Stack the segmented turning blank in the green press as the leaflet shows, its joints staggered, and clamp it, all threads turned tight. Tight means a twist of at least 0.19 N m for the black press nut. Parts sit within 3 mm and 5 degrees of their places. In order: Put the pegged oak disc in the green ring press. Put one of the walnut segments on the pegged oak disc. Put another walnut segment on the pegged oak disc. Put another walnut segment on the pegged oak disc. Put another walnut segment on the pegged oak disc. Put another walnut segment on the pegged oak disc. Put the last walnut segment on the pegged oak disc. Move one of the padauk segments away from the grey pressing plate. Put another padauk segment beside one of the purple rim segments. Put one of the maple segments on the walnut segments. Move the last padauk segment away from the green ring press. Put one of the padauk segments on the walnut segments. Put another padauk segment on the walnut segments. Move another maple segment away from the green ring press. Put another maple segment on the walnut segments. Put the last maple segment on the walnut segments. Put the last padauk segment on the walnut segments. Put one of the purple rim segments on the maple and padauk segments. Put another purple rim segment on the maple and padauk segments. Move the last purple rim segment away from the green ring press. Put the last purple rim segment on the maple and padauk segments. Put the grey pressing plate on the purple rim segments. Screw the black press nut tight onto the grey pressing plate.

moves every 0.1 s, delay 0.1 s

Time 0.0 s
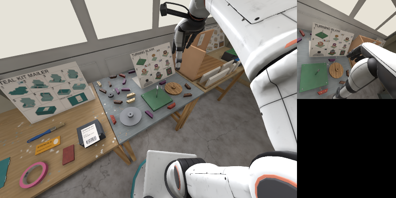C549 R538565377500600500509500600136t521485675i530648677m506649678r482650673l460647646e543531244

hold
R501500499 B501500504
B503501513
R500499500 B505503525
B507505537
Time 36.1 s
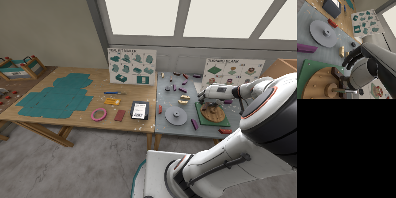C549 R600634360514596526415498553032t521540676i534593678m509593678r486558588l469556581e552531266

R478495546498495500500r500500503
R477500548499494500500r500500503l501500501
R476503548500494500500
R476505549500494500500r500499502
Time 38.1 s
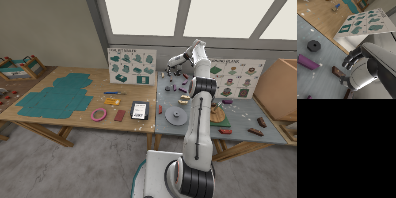C550 R558642447507598519402504519032t521540676i534593678m509593678r486557594l470555584e562580333

hold
R501510498501499500500
R501521498
R500523499
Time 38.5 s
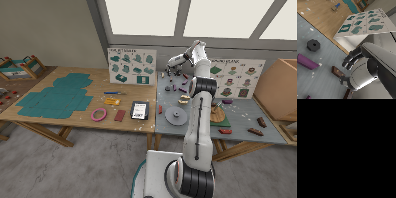C549 R558645447507598520402503518032t521540676i534593678m509593678r486557594l470555584e562579332

R500518499
R500514499
R500510499
hold
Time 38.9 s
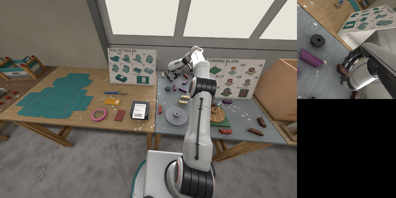C550 R558653447507598520402503518032t521540676i534593678m509593678r486557594l470555584e562579333

R500500499
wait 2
Rt501504500i500495500m500495500
R501499499t501510500i500490500
Ri500495500m500495500
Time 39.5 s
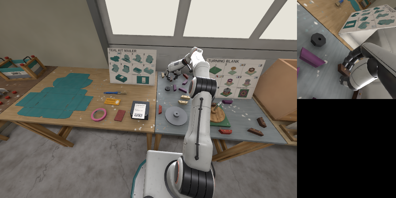C549 R558653447507598520402503518027t521542676i534591678m509590678r486557594l470555584e562579333

Rt500503500i500495500m500495500
Ri500498499m499499499
Rt500506498i499495498m499497498r500501497l500500498
Rt501513496i499494498m499495498r500500496l501500496
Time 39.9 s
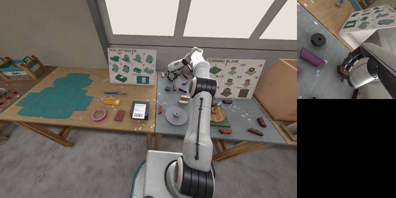C550 R558653447507598520402503518019t521545677i534586678m509587678r486557594l470555584e562579333

Rt501514496i499493498m500494498r500500496
R499491496500503499500r500500496l501501496
R498479491500508497500r500500496l501501496
R496472484499513495500r500501496
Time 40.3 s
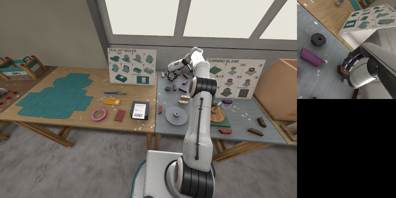C550 R558651446509598520402504521017t521547676i534585678m509587678r486557588l470556579e561573329

R495479479498519494500r500501496l500501497
R495486476498523493500
R495489474498524492500r499501496l500501497
R496490472496526491500
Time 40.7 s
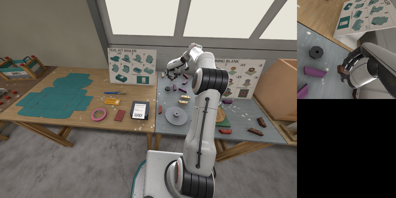C549 R557643437523597513414514549017t521547676i534585678m509587678r486558583l470557575e554554315

R495491472495527491500r499501497l500501498
R496491473494527492500
R496490472493528492500r500502499l500501499
R497490472492529492500
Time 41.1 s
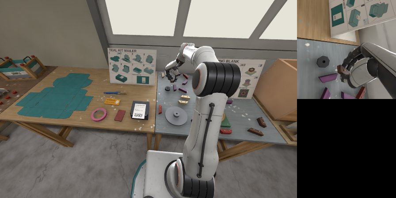C549 R556640424535594493442527577017t521547676i534585678m509587678r486559580l469559573e547545305

R497490470491531492500
R498490469489533493500t502513496r500502499
R499489468488534495500
R500489468487533496500
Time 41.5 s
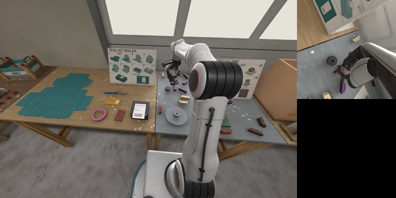C549 R555635410533588465485541590017t522548676i534585678m509587678r486561580l469559572e543543302

R501491472488528497500
R500494480491521498500
R500496488494512499500
R500498495
